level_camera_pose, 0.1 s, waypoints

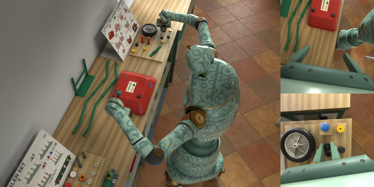R 189 1504 1752, 3 94 34, 100 0 -10, 21. L -94 1283 812, 13 90 41, 95 0 -30, 110. Base. Camera 2391, 0 80 59, 100 0 0
R547876688503594534600500490021 L476821453513590541595500470110 B500500500

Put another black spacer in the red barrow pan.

R535865665497595530599499515000 L476821453512590541595501470110
